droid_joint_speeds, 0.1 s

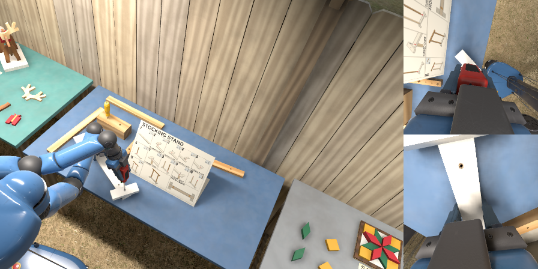R joints -8 33 68 0 -101 -45, 624 -137 14, 1 0 -100, 80 -60 0, 49. L joints -52 59 52 13 -98 -46, 460 -359 208, -4 -30 -95, -98 20 -2, 46. Torso joints 611. Base. Camera -281 -731 1544, 63 6 -77, 26 -95 15

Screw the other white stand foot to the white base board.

[0.00, 0.00, -0.01, 0.00, 0.00, 0.00, 0.59, 0.00, 0.01, -0.02, 0.00, 0.01, 0.00, 0.61, 0.000, 0.000, 0.000, 0.00]
